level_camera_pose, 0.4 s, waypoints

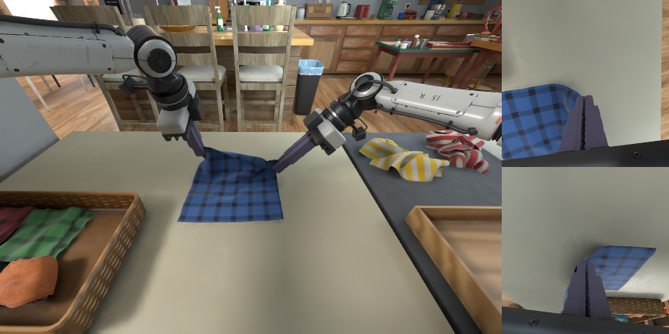R 73 338 407, -67 74 -6, -1 -9 -100, 2. L -136 307 438, 8 95 32, 3 -32 95, 2. Base. Head 0 40. Camera 1173, 0 64 77, 100 0 0
R518584352433574494499491400002 L466577359508595532503468595002 B500500500 E500500

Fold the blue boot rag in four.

R518581345433572481500474403000 L465576352510594534505466594000
